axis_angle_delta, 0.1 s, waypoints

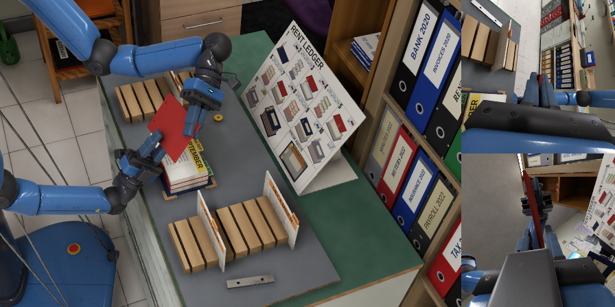R 451 -27 197, 59 34 73, 72 18 -67, 28. L 524 -67 265, -26 -82 -50, -73 -18 67, 8. Base. Camera 552 -1041 1309, 5 66 -75, 100 -2 5

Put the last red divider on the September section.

right position: 2.1 1.2 2.6; rotation: 0.29 0.80 -0.53 0.1
left position: 0.0 0.0 0.0; rotation: -0.07 -0.75 0.65 0.4; gripper: 0.0
base: 0.0 0.0 0.0
